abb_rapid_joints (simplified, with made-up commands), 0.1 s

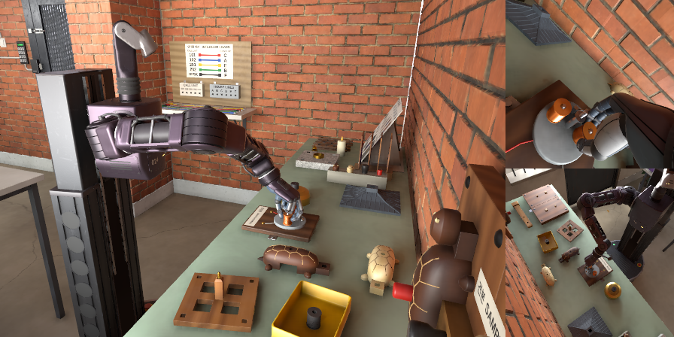R joints 104 24 -120 109 -125 69 -73, 525 -48 46, 0 0 -100, 98 -18 0, 19, tips 12 24 104, 20 55 105, 5 56 105, -9 36 47, -18 36 43. Torso joints 593. Base. Camera 572 -950 506, -15 93 -33, 99 17 1
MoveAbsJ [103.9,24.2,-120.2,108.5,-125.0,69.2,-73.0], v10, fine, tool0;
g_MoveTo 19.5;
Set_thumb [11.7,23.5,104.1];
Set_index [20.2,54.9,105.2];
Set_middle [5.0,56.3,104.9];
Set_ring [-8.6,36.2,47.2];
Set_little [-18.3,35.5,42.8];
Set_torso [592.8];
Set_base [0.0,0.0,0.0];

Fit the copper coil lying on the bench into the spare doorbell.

MoveAbsJ [103.8,24.1,-120.3,108.5,-125.1,69.1,-72.9], v10, fine, tool0;
g_MoveTo 6.1;
Set_thumb [11.5,22.5,104.1];
Set_index [20.2,55.8,105.1];
Set_middle [5.0,57.2,104.8];
Set_ring [-8.9,35.6,47.0];
Set_little [-18.0,35.5,42.6];
Set_base [0.1,0.0,0.0];
